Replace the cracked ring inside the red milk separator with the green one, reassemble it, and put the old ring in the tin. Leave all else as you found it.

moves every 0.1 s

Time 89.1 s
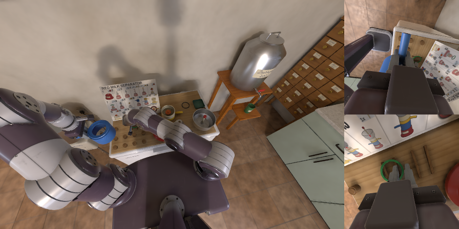C558 R430713369499590544600500503019e472611316 L383654314500600500478500598018e419547280

R502512503
R501510500
R501505499
hold
hold
hold
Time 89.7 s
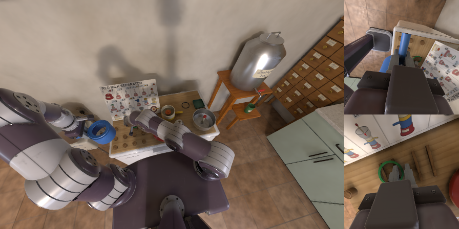C558 R430716370499590544600500503019e472616316 L383654314500600500478500598018e419548280

R502501499500501500481
hold
R502500499500500500500
hold
hold
hold
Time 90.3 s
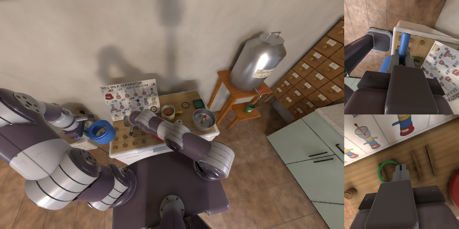C558 R430716370499590544600500503004e472616316 L383654314500600500478500598018e419548280

R502493499
R504480499
R511466497498500500500
R523458494495500499500
R532456492493500499500
